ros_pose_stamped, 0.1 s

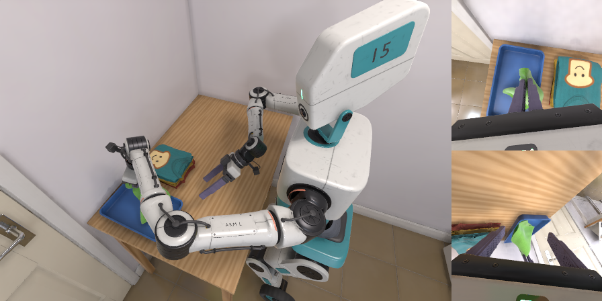R 406 144 913, 57 55 -62, -38 84 40, 110. L 642 264 944, 36 2 -93, 32 -94 10, 7. Base. Camera 105 548 1662, 31 -60 -74, -90 -44 -1
right_pose: {position: {x: 0.4057, y: 0.1439, z: 0.9131}, orientation: {x: -0.108, y: 0.893, z: 0.264, w: 0.348}}
right_gripper: {position: 0.1096}
left_pose: {position: {x: 0.6416, y: 0.2637, z: 0.9438}, orientation: {x: 0.968, y: 0.170, z: 0.182, w: 0.021}}
left_gripper: {position: 0.0070}
base: {forward: 0.0000, left: 0.0000, turn_left: 0.000}

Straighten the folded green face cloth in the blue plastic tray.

right_pose: {position: {x: 0.4058, y: 0.1441, z: 0.9128}, orientation: {x: -0.108, y: 0.893, z: 0.264, w: 0.348}}
left_pose: {position: {x: 0.6509, y: 0.2648, z: 0.9379}, orientation: {x: 0.971, y: 0.154, z: 0.180, w: 0.028}}
left_gripper: {position: 0.0075}
